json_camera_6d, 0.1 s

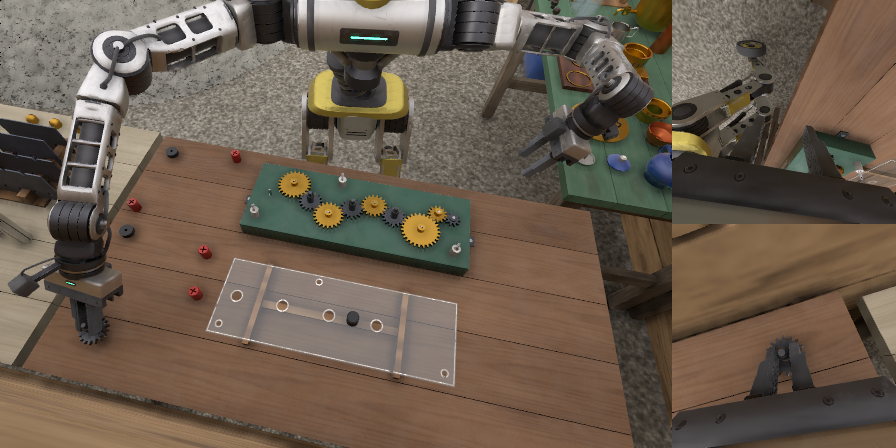R -447 183 648, -19 90 40, -96 -26 12, 15. L 429 -139 805, -39 42 82, -13 85 -51, 48. Base. Camera 1559, 2 -51 -86
{"right": {"position": [-0.447, 0.183, 0.648], "rotation": [-0.215, 0.361, -0.908, -0.958, -0.261, 0.123], "gripper": 0.015}, "left": {"position": [0.429, -0.139, 0.805], "rotation": [0.910, 0.306, 0.281, -0.130, 0.852, -0.506], "gripper": 0.048}, "base": [0.000, 0.000, 0.000]}

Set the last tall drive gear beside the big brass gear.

{"right": {"position": [-0.410, 0.140, 0.645], "rotation": [-0.063, 0.388, -0.919, -0.995, -0.100, 0.026], "gripper": 0.000}, "left": {"position": [0.429, -0.139, 0.805], "rotation": [0.910, 0.306, 0.280, -0.130, 0.852, -0.507], "gripper": 0.048}, "base": [0.000, 0.000, 0.000]}
